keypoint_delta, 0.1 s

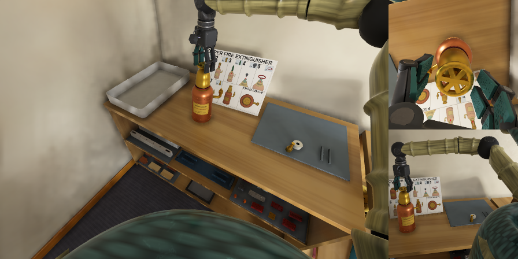R 43 346 696, 0 100 0, -52 0 85, 74. Camera 655, 0 74 67, 100 0 0

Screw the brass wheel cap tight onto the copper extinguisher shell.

R500500501485500524515500475
